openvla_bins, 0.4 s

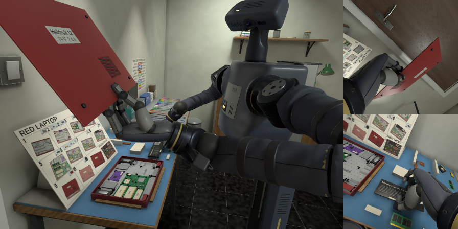R -80 149 1109, -10 99 0, -99 -10 13, 26, tips 16 18 106, 16 75 108, 6 43 74, -10 40 66, -21 39 59. L -110 -43 398, -47 -87 -17, 88 -46 -8, 0, tips 15 -41 124, 21 -53 125, 4 -51 125, -11 -49 118, -28 -53 108. Base. Camera 522, 4 -96 -29

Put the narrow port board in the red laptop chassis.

143 108 199 143 128 126 71 128 128 128 128 128 128 128 128 128 128 128 128 128 128 128 128 128 128 128 128 128 0 128 128 128 128 127 129 128 128 129 128 128 128 128 128 128 128 128 128
